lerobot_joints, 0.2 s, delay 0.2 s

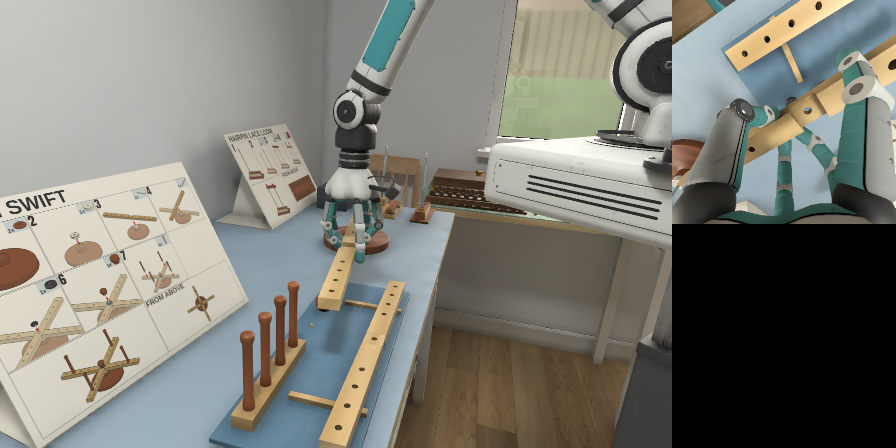R joints -27 37 118 6 27 -25, 457 213 121, -4 4 -100, 69 72 0, 29, tips 0 -23 146, 89 -29 145, 12 19 146, -12 19 145, -89 -29 145. Torso joints 774. Camera -209 736 428, 77 -56 -31, -58 -81 4
{"j1.pos": -26.6, "j2.pos": 36.7, "j3.pos": 117.7, "j4.pos": 6.3, "j5.pos": 26.6, "j6.pos": -25.1, "grip.pos": 18, "thumb_x.pos": 0.0, "thumb_y.pos": -22.5, "thumb_z.pos": 146.1, "index_x.pos": 89.4, "index_y.pos": -29.4, "index_z.pos": 144.6, "middle_x.pos": 11.6, "middle_y.pos": 18.8, "middle_z.pos": 145.7, "ring_x.pos": -12.2, "ring_y.pos": 18.8, "ring_z.pos": 145.2, "little_x.pos": -89.2, "little_y.pos": -29.1, "little_z.pos": 144.9, "t1.pos": 774.2}

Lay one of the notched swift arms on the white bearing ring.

{"j1.pos": -14.8, "j2.pos": 40.0, "j3.pos": 106.4, "j4.pos": 3.6, "j5.pos": 35.3, "j6.pos": -42.3, "grip.pos": 9, "thumb_x.pos": 0.0, "thumb_y.pos": 5.8, "thumb_z.pos": 127.6, "index_x.pos": 89.1, "index_y.pos": -29.3, "index_z.pos": 144.8, "middle_x.pos": 4.6, "middle_y.pos": -6.2, "middle_z.pos": 131.7, "ring_x.pos": -6.2, "ring_y.pos": -4.2, "ring_z.pos": 133.2, "little_x.pos": -90.0, "little_y.pos": -29.5, "little_z.pos": 144.8, "t1.pos": 774.2}
